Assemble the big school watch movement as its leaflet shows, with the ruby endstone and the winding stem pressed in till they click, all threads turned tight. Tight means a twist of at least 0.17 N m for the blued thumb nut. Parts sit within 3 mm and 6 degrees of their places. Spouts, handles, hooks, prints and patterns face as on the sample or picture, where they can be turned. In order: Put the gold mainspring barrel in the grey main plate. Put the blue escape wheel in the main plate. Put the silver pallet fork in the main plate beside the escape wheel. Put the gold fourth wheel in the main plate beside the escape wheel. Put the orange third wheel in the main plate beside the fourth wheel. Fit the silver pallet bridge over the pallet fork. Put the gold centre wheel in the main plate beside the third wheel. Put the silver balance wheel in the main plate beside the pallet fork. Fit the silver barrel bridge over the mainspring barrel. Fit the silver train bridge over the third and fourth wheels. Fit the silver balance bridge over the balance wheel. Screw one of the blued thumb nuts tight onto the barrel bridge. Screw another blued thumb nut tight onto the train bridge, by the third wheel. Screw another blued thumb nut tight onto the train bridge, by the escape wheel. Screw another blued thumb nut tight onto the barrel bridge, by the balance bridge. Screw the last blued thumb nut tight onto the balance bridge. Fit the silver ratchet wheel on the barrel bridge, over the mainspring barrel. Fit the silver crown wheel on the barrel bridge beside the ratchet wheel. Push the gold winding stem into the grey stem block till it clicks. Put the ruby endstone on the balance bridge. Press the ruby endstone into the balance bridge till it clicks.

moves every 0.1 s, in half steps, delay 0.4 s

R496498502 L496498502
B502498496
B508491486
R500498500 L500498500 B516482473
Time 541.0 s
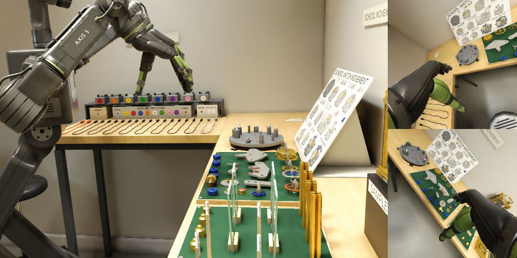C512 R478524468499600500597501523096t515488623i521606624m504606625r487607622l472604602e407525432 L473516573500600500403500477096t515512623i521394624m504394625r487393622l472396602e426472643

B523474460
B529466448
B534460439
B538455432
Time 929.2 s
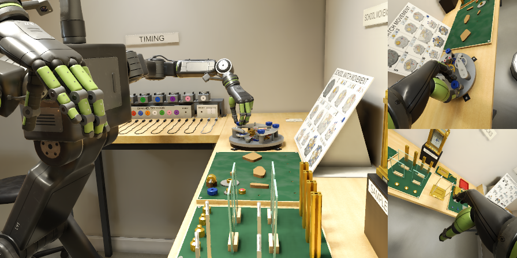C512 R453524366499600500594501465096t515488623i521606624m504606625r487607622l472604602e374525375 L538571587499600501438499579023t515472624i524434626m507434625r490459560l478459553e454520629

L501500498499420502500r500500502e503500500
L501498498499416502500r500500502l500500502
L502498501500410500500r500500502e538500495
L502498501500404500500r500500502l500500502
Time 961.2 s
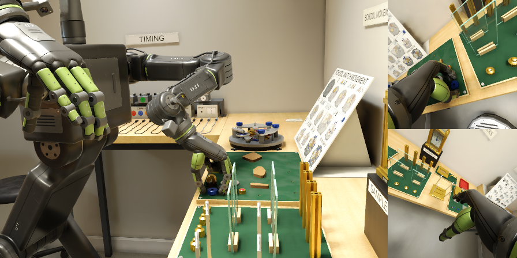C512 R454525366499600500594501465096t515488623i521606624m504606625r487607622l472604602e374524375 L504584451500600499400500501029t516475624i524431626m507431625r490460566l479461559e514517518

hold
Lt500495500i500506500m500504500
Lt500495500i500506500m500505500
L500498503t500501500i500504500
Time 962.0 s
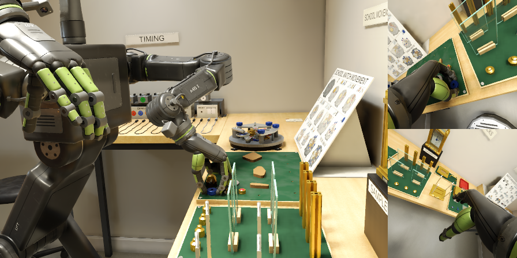C512 R454525366499600500594501465096t515488623i521606624m504606625r487607622l472604602e374524375 L504584451500600499400500501019t515471625i524437626m507435625r490460566l479461559e514517518

Lt501491498i499505498m500504499r500500497l501500497
L499496502t501492498i499506498r500500497l501499498
L499490502r500500497l501499498
L499484502r500500497l500500498
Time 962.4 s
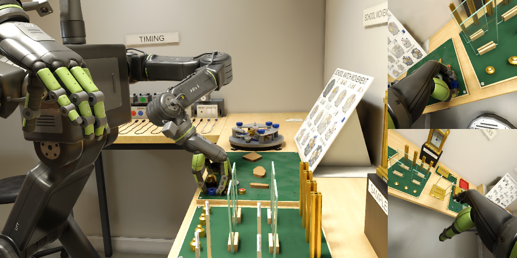C512 R454525366499600500594501465096t515488623i521606624m504606625r487607622l472604602e374524375 L504584452500600499400500501017t515469624i524438626m506436625r490460564l479461558e514517518

L499480504r500500497l500500498
L499480504
L497482503r499499498l500499498
L499486502
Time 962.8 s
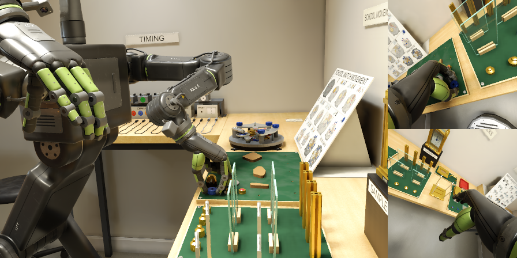C512 R454525366499600500594501465096t515488623i521606624m504606625r487607622l472604602e374524375 L504583451500600499400500501017t515469624i524438626m507437625r491460561l479460555e514516518

hold
Lr500499499l500499499
hold
hold
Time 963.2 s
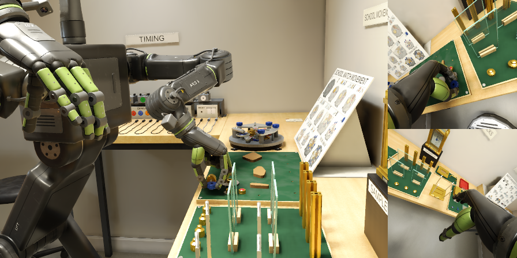C512 R454524366499600500594501465096t515488623i521606624m504606625r487607622l472604602e374524375 L504580452500600499400500501017t515469624i524438626m507437625r491460559l479460553e515515519

L499480507498498499500r500499499e500484503
L502462517500494500500e504476508
L509458546500484500500e510474526
L516464575500472500500r500499499e514466543
L523472593500466500500e514456553
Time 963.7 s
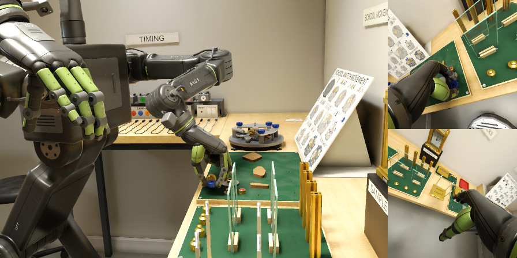C512 R454525366499600500594501465096t515488623i521606624m504606625r487607622l472604602e374524375 L504578452500600499400500500017t515469624i524438626m507437625r490459557l478458551e515513519

L524472597500464500500e510442557
L523476601502462501500e505440558
L523476599502462501500e499432561
L523476599500460500500e495438563
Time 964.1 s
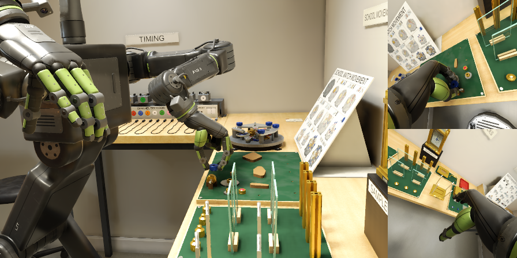C512 R454525366499600500594501465096t515488623i521606624m504606625r487607622l472604602e373524375 L507571463500600499401500486017t515469624i524438626m507437625r490458556l478458551e517508525

L523478599500460500500e493446569
L522480600502462501500e490458572
L523482599502462501500e491474575
L525486600500462500500e492490583
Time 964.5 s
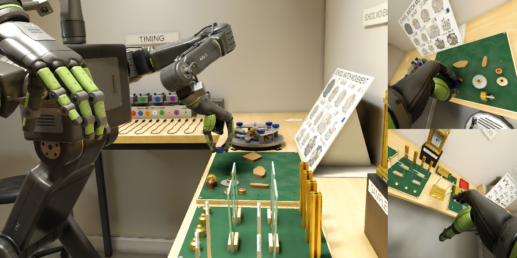C512 R454524366499600500594501465096t515488623i521606624m504606625r487607622l472604602e373524375 L513565486501600499410500456017t515469624i524438626m507437625r490458556l478458551e518492543

L525488600500462500500e489500584
L523490599502462501500e486504584
L523492599503462500500e482508583
L522496597501464498500e477512582
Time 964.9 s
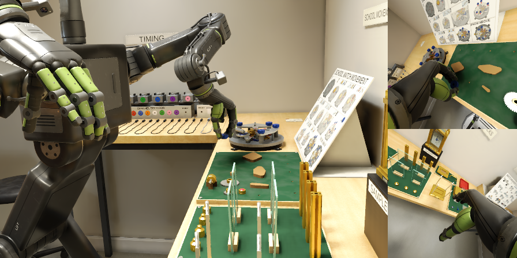C512 R454524366499600500594501465096t515488623i521606624m504606625r487607622l472604602e374524375 L518562508501600499427500432017t515469624i524438626m507437625r490458556l478458551e516486560

L522496597500464500500e472514583
L523498599500462500500e467518579
L523502599502462501500e465522575
L523502599500464500500e462524569
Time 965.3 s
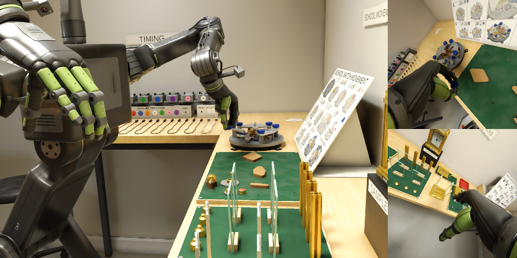C512 R454525366499600500594501465096t515488623i521606624m504606625r487607622l472604602e373524376 L523561527501600500446500416017t515469624i524438626m507437625r490458556l478458551e513487575

L524502597501464498500
L524504597501462498500
L523506596500464500500
L520514583500468500500
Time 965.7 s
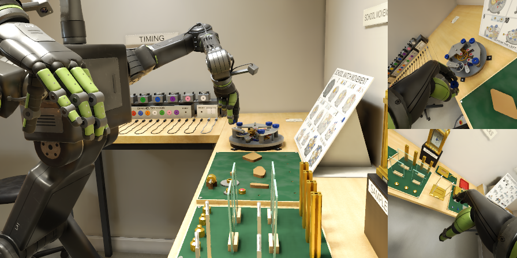C512 R454525366499600500594501465096t515488623i521606624m504606625r487607622l472604602e373525376 L528561548500600500472500404017t515469624i524438626m507437625r490458556l478458551e506491592

L514522565503476500500
L508528538503486500500
L503526513
L500514500
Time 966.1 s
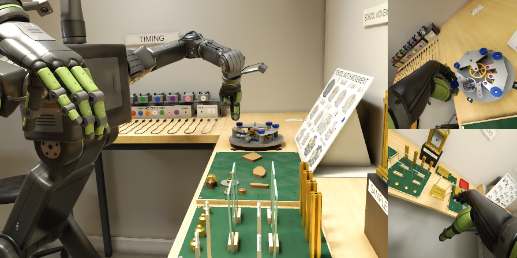C512 R454524366499600500594501465096t515488623i521606624m504606625r487607622l472604602e373524376 L534562569500600499499499400017t515469624i524438626m507437625r490458556l478458551e497498606

L498504499
hold
hold
Lt502492498m499504498
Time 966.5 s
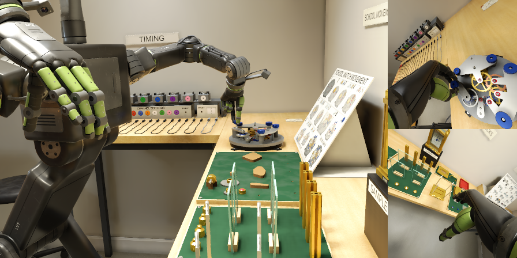C512 R454524366499600500594501465096t515488623i521606624m504606625r487607622l472604602e373524376 L536568575500600501508501400017t515469624i524438626m507437625r490458556l478458551e495502609

hold
hold
hold
L500504500
L500508500
